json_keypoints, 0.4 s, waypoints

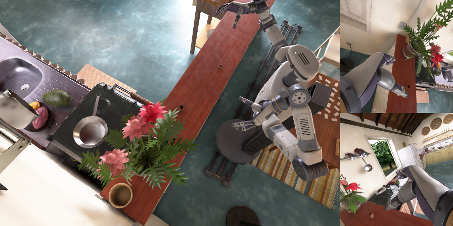R 503 -74 346, 13 94 -33, 92 1 39, 96, tips 15 -12 123, 21 106 124, 4 106 125, -13 107 122, -28 104 102. L 230 407 355, 86 1 -51, 25 -89 39, 96, tips 15 12 123, 21 -106 124, 4 -106 125, -13 -107 122, -28 -104 102. Base. Camera 293 857 1133, 21 -35 -91, -85 -52 0
{"right": {"points": [487.9, -186.8, 385.6, 449.9, -75.2, 323.5, 556.6, -73.8, 369.0], "thumb": [14.9, -12.0, 123.1], "index": [21.1, 105.6, 124.3], "middle": [3.9, 106.3, 125.3], "ring": [-12.6, 106.7, 121.6], "little": [-28.1, 104.3, 102.2]}, "left": {"points": [126.4, 405.4, 416.3, 243.9, 355.6, 377.9, 215.4, 458.5, 332.5], "thumb": [15.0, 12.0, 123.1], "index": [21.1, -105.7, 124.2], "middle": [3.9, -106.2, 125.3], "ring": [-12.6, -106.9, 121.6], "little": [-28.2, -104.4, 102.2]}, "base": [0.0, 0.0, 0.000]}

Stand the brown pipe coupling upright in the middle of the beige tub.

{"left": {"points": [126.4, 405.4, 416.3, 242.6, 360.3, 375.8, 216.7, 453.7, 334.6], "index": [17.1, -105.7, 124.2], "middle": [3.9, -61.9, 110.3], "ring": [-12.6, -64.9, 115.5], "little": [-26.2, -80.4, 109.2]}}
